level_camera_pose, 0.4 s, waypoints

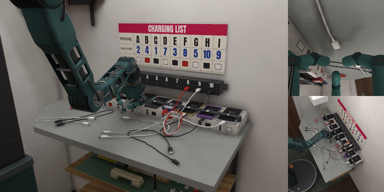R -105 439 1111, -40 87 30, -87 -25 -43, 29, tips 0 -23 137, 19 11 136, -20 11 136. Base. Camera 491, -1 33 95, 100 3 0
R474610528460587530413475457029t500500500i500500500m500500500 B500500500

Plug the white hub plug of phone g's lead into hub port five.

R473621528460586531413475458029i500501500
